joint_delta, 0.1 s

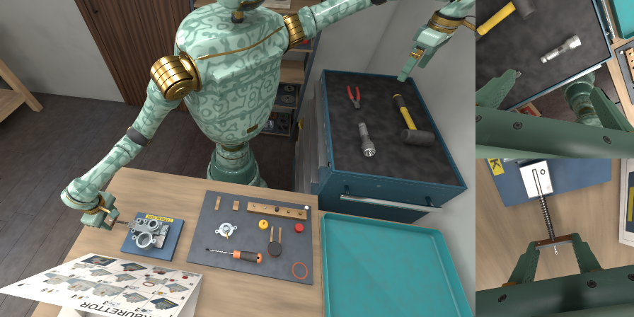R joints -23 23 65 98 83 -131 -47, 97 -624 59, 0 0 -100, 68 -73 0, 48. L joints 139 54 -115 87 161 -130 77, 458 361 476, 0 0 -100, 0 -100 0, 110. Torso joints 393. Base. Camera 637 -446 867, -48 36 -80, 60 80 0

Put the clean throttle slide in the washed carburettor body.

R500499497504502498506490
